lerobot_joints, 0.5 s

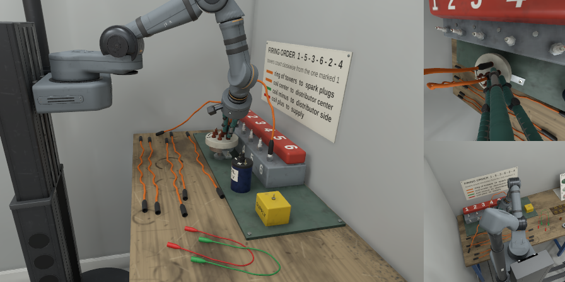R joints 25 -7 55 109 51 47 -136, 572 -6 138, 11 57 -81, 76 -58 -30, 20. Torso joints 936. Base. Camera 174 -991 515, 30 88 -37, 95 -31 3
{"j1.pos": 24.7, "j2.pos": -6.5, "j3.pos": 54.6, "j4.pos": 109.2, "j5.pos": 50.9, "j6.pos": 47.1, "j7.pos": -136.3, "grip.pos": 16, "t1.pos": 936.5, "forward.pos": 0.0, "left.pos": 0.0, "turn_left.pos": 0.0}

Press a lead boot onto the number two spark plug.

{"j1.pos": 25.4, "j2.pos": -6.4, "j3.pos": 52.9, "j4.pos": 109.8, "j5.pos": 48.6, "j6.pos": 47.6, "j7.pos": -134.8, "grip.pos": 23, "t1.pos": 936.7, "forward.pos": 0.0, "left.pos": 0.1, "turn_left.pos": 0.0}
